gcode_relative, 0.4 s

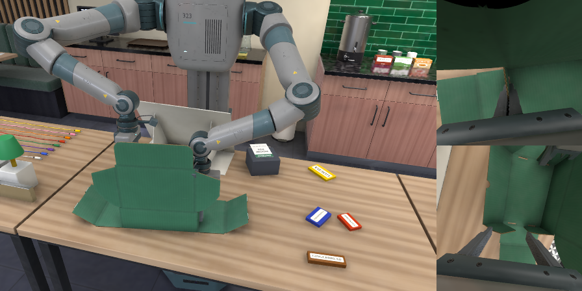R 489 -193 106, 13 1 -99, 99 7 13, 95. L 568 61 17, 18 1 -98, 6 -100 0, 2. Base. Camera 1335 182 724, -87 -7 -48, -11 99 4

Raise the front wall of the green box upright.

T1 G91 G1 X31.3 Y1.3 Z0.3 A-0.2 B-0.1 C0.0 S79.6
T2 G91 G1 X0.0 Y0.0 Z0.0 A0.0 B0.0 C0.0 S0.0
